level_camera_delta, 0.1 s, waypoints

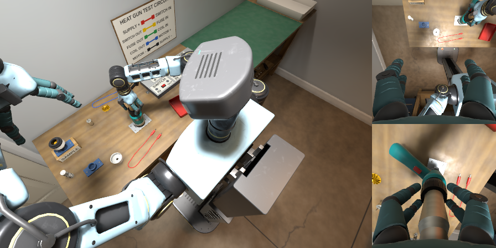R -279 729 506, 0 100 0, 89 0 -47, 47, tips 19 -32 131, 19 32 131, -19 32 131, -19 -32 130. L -324 328 208, 0 100 0, 70 0 72, 112, tips 19 66 131, 19 -66 131, -19 -66 131, -19 66 131. Base. Camera 887, -1 87 49, 100 1 0

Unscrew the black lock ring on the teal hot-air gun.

R500500499500578500501t500499500i500501500m500500500r500500500 L500500500500500500500 B500501500
